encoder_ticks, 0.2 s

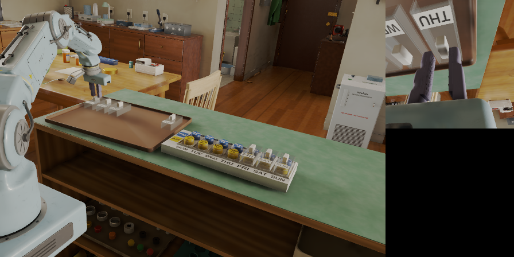R joints -35 65 -15 48 -8 71 1, 696 343 58, 14 1 -99, -5 100 0, 20. Torso joints 487. Base. Camera -247 -546 469, 83 39 -39, 45 -89 8
1655,2793,1879,2589,1955,2860,2063,20,487,0,0,2048

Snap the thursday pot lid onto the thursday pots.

1659,2804,1882,2591,1960,2843,2067,8,487,0,0,2048
